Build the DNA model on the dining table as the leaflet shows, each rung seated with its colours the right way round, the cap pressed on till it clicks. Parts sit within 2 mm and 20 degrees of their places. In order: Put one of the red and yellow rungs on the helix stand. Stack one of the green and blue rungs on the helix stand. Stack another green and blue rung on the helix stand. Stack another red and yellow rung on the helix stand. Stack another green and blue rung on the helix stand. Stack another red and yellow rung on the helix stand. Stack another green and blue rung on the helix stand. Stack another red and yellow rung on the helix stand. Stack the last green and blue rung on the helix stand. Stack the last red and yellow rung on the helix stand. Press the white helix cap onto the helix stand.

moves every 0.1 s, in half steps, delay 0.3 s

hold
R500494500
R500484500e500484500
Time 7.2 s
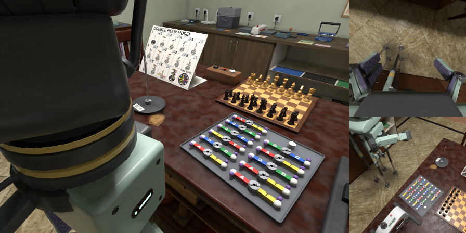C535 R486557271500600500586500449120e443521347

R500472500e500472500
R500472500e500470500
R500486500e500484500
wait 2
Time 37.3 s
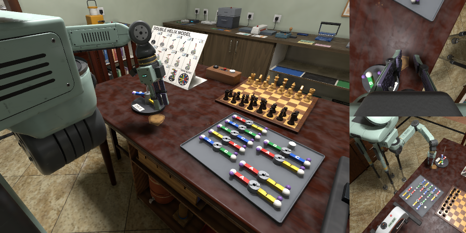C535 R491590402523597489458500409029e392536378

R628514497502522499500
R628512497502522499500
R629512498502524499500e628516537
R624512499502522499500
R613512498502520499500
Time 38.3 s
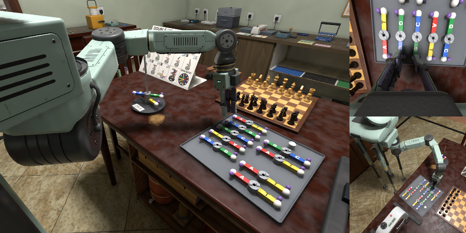C535 R553596400516597481426499432029e454539402

hold
hold
R500512500
R502528499
R502544499
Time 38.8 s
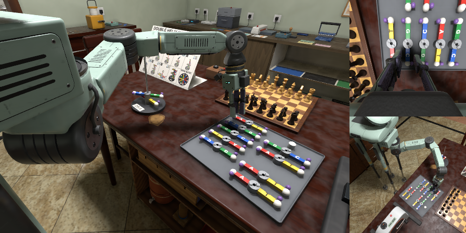C535 R559597400516597481425500434029e460540402

R502548499
R499542498
R499532498
R500520500
R501510502
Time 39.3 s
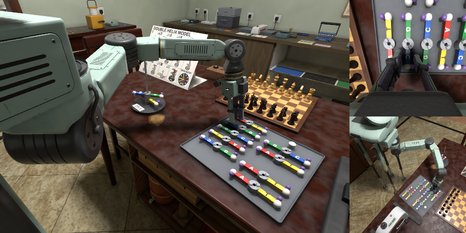C535 R559605400516597481425500434029e460543402

hold
hold
R500500500500500500471
hold
hold
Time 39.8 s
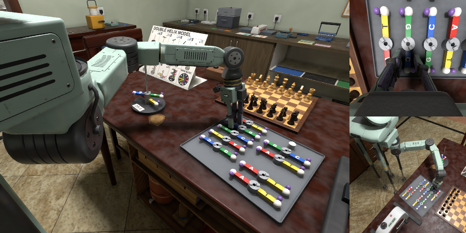C535 R559610400516597481425500434029e460546403

hold
hold
hold
hold
hold
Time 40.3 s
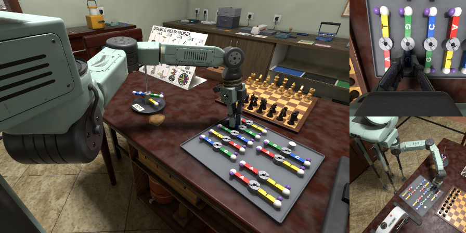C535 R559610400516597481425500434014e460546403

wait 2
R500492500
R500482500500502500500
R496466501500504500500
R489452506500510500500
R472434516500526500500
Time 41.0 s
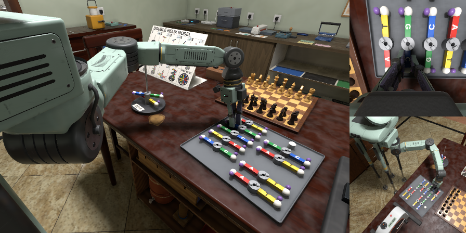C535 R559609400516597481425500434013e460545403

R456420525499544498500
R436414535500562500500
R423414540500574500500e482480499
R416412545498580501500e485474496
R413408548500584503500e483442488
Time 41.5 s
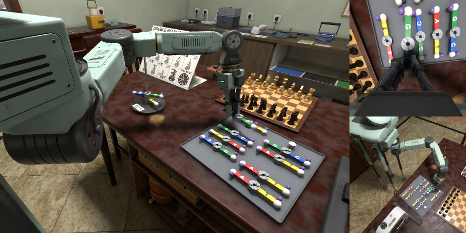C535 R554595403513597479414501449013e457540402

R413408548501584502500e488424484
R413406548501586502500e487424480
R413410548500584503500e488442481
R413412548500584503500e487450482
R416412548501582502500e484432472
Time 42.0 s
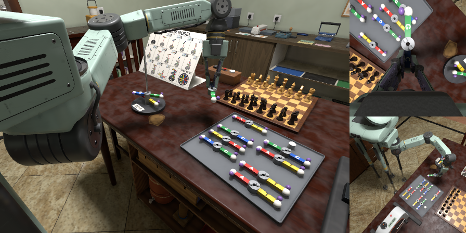C535 R533572414497597475401501516013e451528400

R414412549501580502500e479412458
R410422550501570502500e475416456
R408442551498554501500e468442464
R406466555498534501500e462468476
R408484554501516502500e459488486
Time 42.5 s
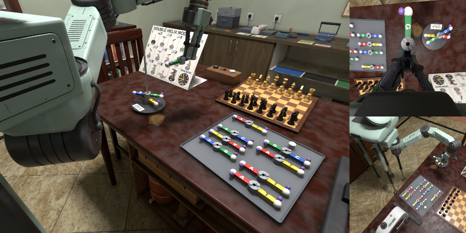C535 R512549427481597484437500578013e447511393

R410494550501506502500e461498492
R422500543e468504494
R444500532
R467500520
R486500508
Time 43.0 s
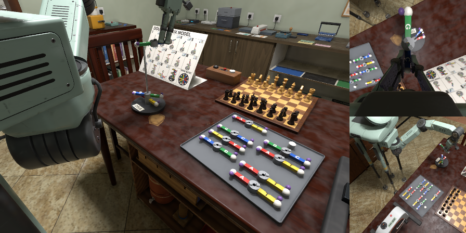C535 R488540440477597490461500592013e437503388

hold
hold
hold
hold
R502502499
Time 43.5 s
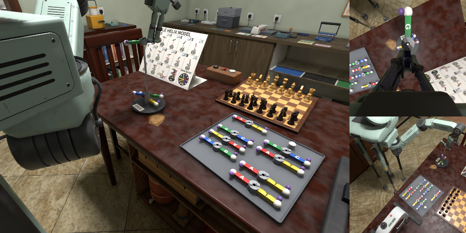C535 R480541445477597490461500592013e434503387

R500506500
R501510502
R501510502
R500510500
R500510500
R500510500
R500510500
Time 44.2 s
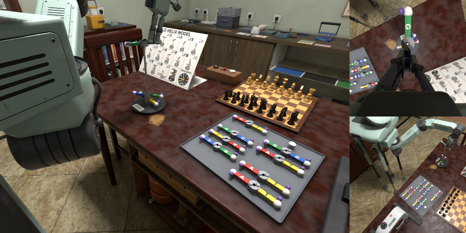C535 R480542445477597490461500592013e434504388

R500510500
R500508500
R500508500
R500506500502502499500
R500502500
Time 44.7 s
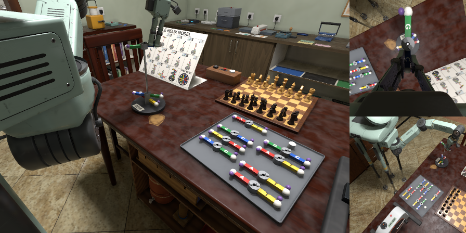C535 R480545445477597490461500592013e433505388

hold
hold
R500510500
R500522500
R500544500
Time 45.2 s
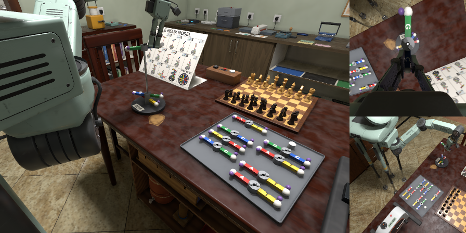C535 R480546445477597491462500592013e432505388

R500564500
R500584500
R500592500
R500596500
R501596502
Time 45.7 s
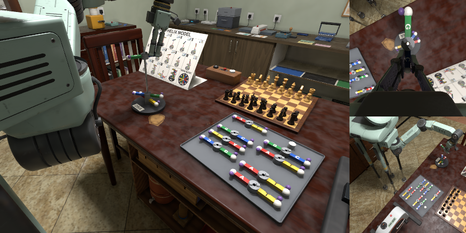C535 R480556445477597491462500592013e430508389

R498596501
R500590500
R500576500
R500560500
R500540500500500500500
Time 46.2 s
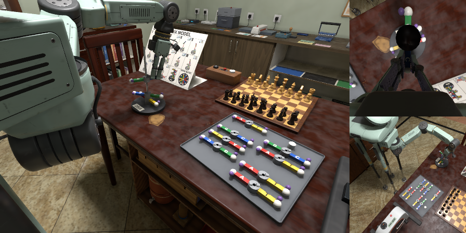C535 R480581445477597491462500592013e425519392

R500522500
R500510500
R500504500
R500502500
hold
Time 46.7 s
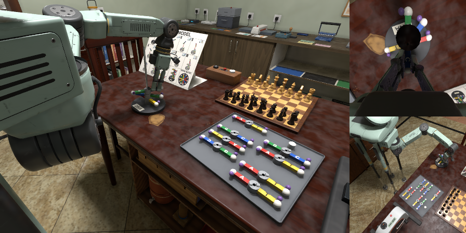C535 R480593445477597490462500592013e424525394

hold
R500502500500500500513
hold
hold
hold
hold
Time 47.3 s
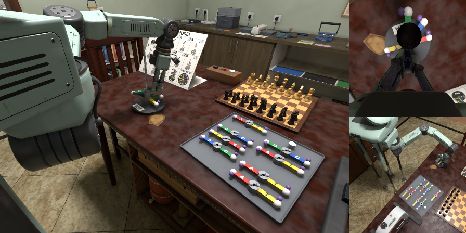C535 R480593445476597490462500592015e424525394

hold
R501496502
R501490502
R510478500
R522466496
R545460486500504500503
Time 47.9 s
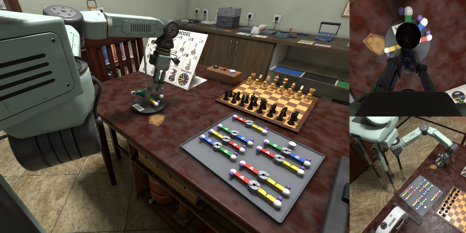C535 R480593445477597490462500592026e424525394

R568464471500508500500
R592476456500518500500
R611492444500530500500
R617506440500540500500
R623514438500546500500
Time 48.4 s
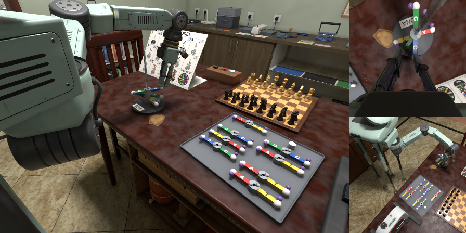C535 R491585441476597491465500594029e430522395

R625520436500548500500
R620522437499548498500
R624522435499550498500
R619518438500548500500
R622518436500550500500
